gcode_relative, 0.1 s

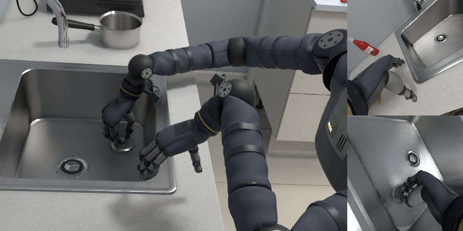R 589 -308 33, -21 -12 -97, 84 48 -24, 12, tips 16 32 124, 21 58 125, 4 60 126, -12 54 122, -27 56 110. L 492 51 244, 0 0 -100, -100 0 0, 96, tips 15 12 123, 21 -106 124, 4 -106 125, -13 -107 122, -28 -104 102. Camera 616 860 965, -12 -80 -58, -99 7 10

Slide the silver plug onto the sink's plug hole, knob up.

T1 G91 G1 X3.5 Y2.8 Z0.3 A0.0 B0.0 C0.0 S0.0
